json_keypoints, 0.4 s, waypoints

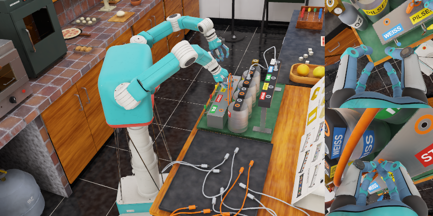R 547 34 126, 55 4 -83, -73 51 -46, 1, tips 0 -8 120, 2 0 117, 0 7 118, -18 0 124. L 532 219 203, 42 -21 -88, -21 -97 13, 36, tips 0 25 123, 25 0 123, 0 -24 123, -25 0 123. Base. Camera 298 -1492 1138, -7 80 -59, 99 1 -11
{"right": {"points": [480.9, 28.6, 225.5, 555.0, 28.2, 130.5, 539.5, 39.0, 120.7], "thumb": [0.0, -8.2, 120.3], "index": [2.0, 0.0, 116.9], "middle": [0.0, 6.6, 117.7], "ring": [-18.2, 0.0, 124.3]}, "left": {"points": [482.2, 244.3, 308.9, 526.3, 192.0, 206.4, 537.8, 246.3, 199.0], "thumb": [0.0, 25.2, 123.1], "index": [25.3, 0.0, 123.1], "middle": [0.0, -24.2, 123.1], "ring": [-24.5, 0.0, 123.0]}, "base": [0.0, 0.0, 0.000]}

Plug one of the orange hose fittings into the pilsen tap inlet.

{"right": {"points": [479.0, 28.9, 216.2, 552.5, 28.7, 120.8, 537.9, 38.9, 111.7], "thumb": [0.0, 18.8, 95.2], "index": [-28.0, 0.0, 83.9], "middle": [0.0, -26.4, 83.7], "ring": [28.8, 0.0, 76.2]}, "left": {"points": [481.4, 244.8, 308.4, 526.2, 192.2, 206.4, 537.8, 246.2, 198.9], "thumb": [0.0, 25.0, 123.1], "index": [25.5, 0.0, 123.6], "middle": [0.0, -23.5, 123.3], "ring": [-24.7, 0.0, 122.5]}, "base": [-0.1, 0.0, 0.000]}
